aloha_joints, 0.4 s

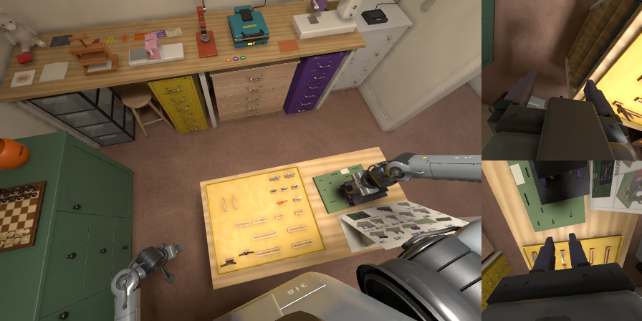R joints -32 94 -34 101 -24 -7 15, 178 -566 232, 0 0 -100, -99 14 0, 28. L joints -25 19 3 103 -58 -67 65, 241 300 158, 0 0 -100, 7 -100 0, 93. Torso joints 723. Base. Head -23 69. Camera 211 -22 1051, 33 -14 -93, -39 -92 0
[-0.433, 0.337, 0.053, 1.793, -1.006, -1.178, 1.131, 0.99, -0.566, 1.648, -0.592, 1.765, -0.415, -0.117, 0.264, 0.30, 0.723, 0.000, 0.000, 0.000, -0.400, 1.200]

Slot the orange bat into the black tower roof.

[-0.433, 0.337, 0.053, 1.792, -1.006, -1.177, 1.130, 0.99, -0.414, 1.339, -0.498, 1.812, -0.694, -0.398, 0.230, 0.30, 0.724, 0.000, 0.000, 0.000, -0.399, 1.200]
